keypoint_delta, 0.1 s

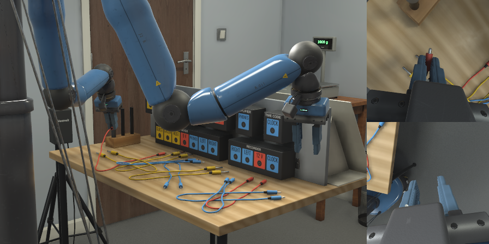R 298 288 1192, 12 97 23, 89 0 -45, 34. L -276 388 1956, 10 94 33, 97 -1 -26, 11. Base. Camera 500, 0 19 98, 100 0 0

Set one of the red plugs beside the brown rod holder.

R500500500500500500500500500 L458518517481500507500499498 B500500500
